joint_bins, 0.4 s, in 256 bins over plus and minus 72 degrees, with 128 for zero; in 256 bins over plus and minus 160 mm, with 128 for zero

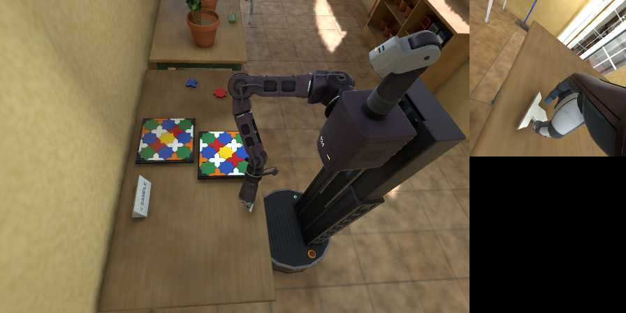R joints 86 19 -137 117 9 -33 84, 350 38 33, 0 0 -100, 41 91 0, 20, tips 12 17 104, 13 62 105, 6 36 63, -8 34 55, -18 33 50. Torso joints 738. Base. Camera 522 396 979, -13 -52 -85, -99 14 6

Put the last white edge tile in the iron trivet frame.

123 129 129 125 127 129 125 46 128 131 128 128 124 128 128 128 128 128 128 128 128 128 128 129 128 128 128
